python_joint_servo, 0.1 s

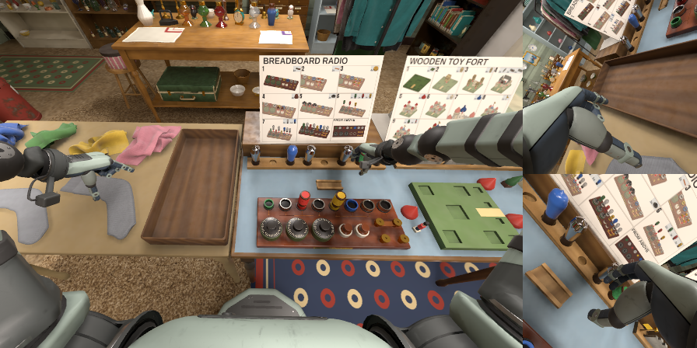R joints 142 29 0 107 4 3 -31, 542 -305 890, 0 0 -100, 100 7 0, 44, tips 12 11 104, 20 68 106, 5 67 105, -8 34 53. L joints 151 9 -58 118 -62 -18 -54, 402 388 975, 0 0 -100, -86 50 0, 61, tips 12 11 103, 13 -89 104, 5 -36 62, -9 -34 55. Torso joints 671. Base. Camera 126 13 1396, 59 0 -80, 2 -100 1
right.servo_j([2.471, 0.509, -0.007, 1.875, 0.070, 0.056, -0.541])
right.gripper.move(0.044)
right.move_thumb(0.012, 0.011, 0.104)
right.move_index(0.020, 0.068, 0.106)
right.move_middle(0.005, 0.067, 0.105)
right.move_ring(-0.008, 0.034, 0.053)
left.servo_j([2.630, 0.163, -1.019, 2.055, -1.080, -0.313, -0.948])
left.gripper.move(0.061)
left.move_thumb(0.012, 0.011, 0.103)
left.move_index(0.013, -0.089, 0.104)
left.move_middle(0.005, -0.036, 0.062)
left.move_ring(-0.009, -0.034, 0.055)
torso.move(0.671)
base.move(0.000, 0.000, 0.000)

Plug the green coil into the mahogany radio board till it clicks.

right.servo_j([2.362, 0.399, 0.084, 1.700, 0.334, 0.042, -0.096])
right.gripper.move(0.045)
right.move_thumb(0.012, 0.010, 0.104)
right.move_middle(0.005, 0.068, 0.105)
right.move_ring(-0.009, 0.034, 0.055)
left.servo_j([2.631, 0.162, -1.019, 2.055, -1.080, -0.315, -0.945])
left.move_index(0.013, -0.090, 0.104)
